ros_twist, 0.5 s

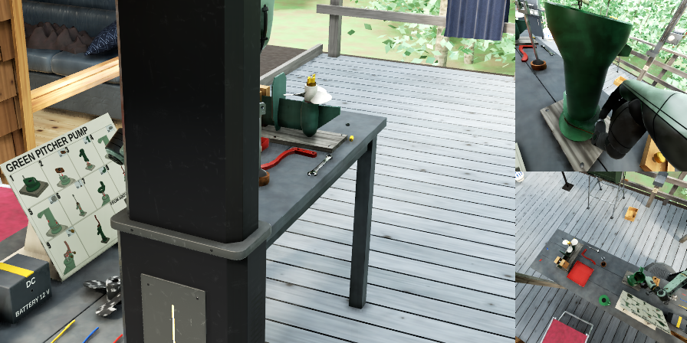R 399 345 869, 33 18 -93, 47 -88 -1, 0, tips 23 41 128, 24 67 131, 8 53 81, -13 49 73. Base. Camera -1212 -683 1761, 82 42 -38, 46 -89 1

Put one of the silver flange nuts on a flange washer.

twist: {linear: {x: 0.000, y: 0.000, z: -0.010}, angular: {x: 0.00, y: 0.00, z: 0.00}}
gripper: {position: 0.002}
thumb: {thumb_x: 0.000, thumb_y: -0.007, thumb_z: 0.002}
index: {index_x: -0.001, index_y: 0.008, index_z: 0.003}
middle: {middle_x: 0.000, middle_y: 0.000, middle_z: 0.000}
ring: {ring_x: 0.000, ring_y: 0.000, ring_z: 0.000}
cmd_vel: {linear: {x: 0.000, y: 0.000}, angular: {z: 0.000}}
